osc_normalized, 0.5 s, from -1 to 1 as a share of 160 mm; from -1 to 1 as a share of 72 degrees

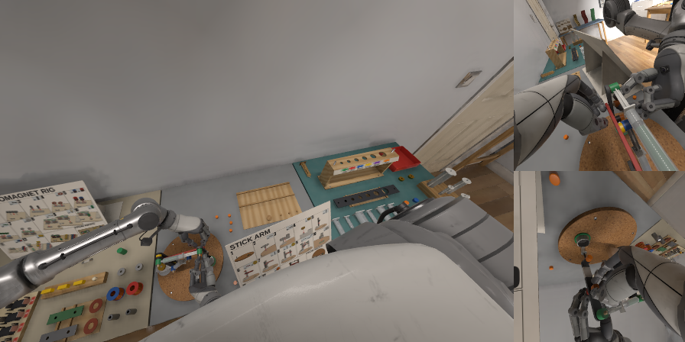R 327 97 157, 99 -16 0, 11 63 -77, 6, tips 17 38 134, 26 62 136, 6 60 135, -11 46 60. L 383 101 160, -31 4 -95, 16 99 -1, 11, tips 16 -37 134, 25 -64 135, 7 -64 135, -11 -65 131. Base. Head -24 52. Camera 122 -29 856, 56 -25 -79, -41 -91 0

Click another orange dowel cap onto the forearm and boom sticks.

[0.008, -0.010, -0.002, 0.000, 0.000, 0.000, 1.00, 0.000, 0.000, 0.000, 0.000, 0.000, 0.000, 0.000, 0.000, 0.000, 0.000, 0.000, 0.000, 0.000, 0.000, 0.000, 0.000, 0.000, 0.000, 0.78, 0.000, 0.000, 0.000, 0.000, 0.000, 0.000, 0.000, 0.000, 0.000, 0.000, 0.000, 0.000, 0.000, 0.000, 0.000, 0.000, 0.000]
